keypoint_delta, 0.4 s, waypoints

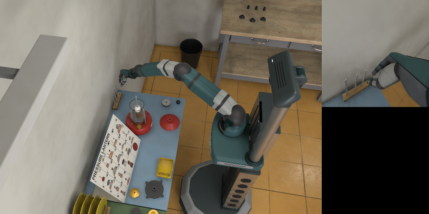R -267 1562 1310, -37 91 -18, -40 2 91, 6, tips 15 32 125, 15 62 126, 6 44 74. Base. Camera 1763, 0 81 58, 100 0 0

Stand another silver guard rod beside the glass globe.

R483512515496500506500500498t500500500i500501500m500500500 B500500500
